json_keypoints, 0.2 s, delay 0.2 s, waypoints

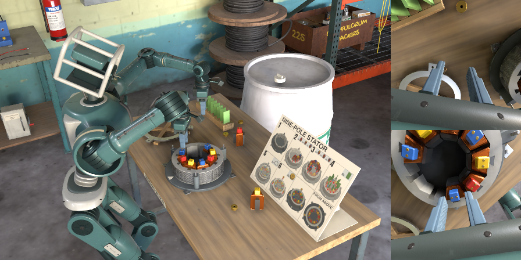R 358 32 148, 0 0 -100, -33 -94 0, 31. L 476 282 154, 0 -1 -100, -21 -98 1, 39. Base. Camera 279 -1450 1130, 7 85 -53, 99 -12 -5
{"right": {"points": [358.0, 31.7, 268.2, 366.8, 56.0, 148.3, 349.9, 7.8, 148.1]}, "left": {"points": [475.8, 283.0, 274.3, 469.5, 253.7, 154.5, 481.7, 311.1, 154.2]}, "base": [0.0, 0.0, 0.000]}

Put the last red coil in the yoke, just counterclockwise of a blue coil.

{"right": {"points": [429.2, -48.0, 319.7, 438.3, -19.5, 199.8, 418.6, -74.8, 199.6]}, "left": {"points": [576.4, 215.9, 263.1, 571.7, 186.7, 143.2, 582.1, 244.4, 143.1]}}
